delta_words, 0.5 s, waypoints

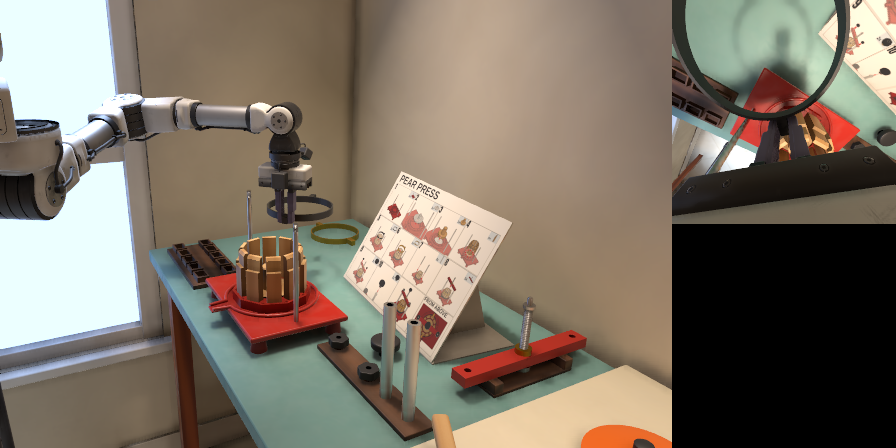R -107 402 1225, 0 100 0, 96 0 -28, 13. Base. Camera 1349, 1 32 95, 100 -2 0

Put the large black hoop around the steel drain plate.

R left 70 up 14 near 121 cw 35 close 13 B500500500
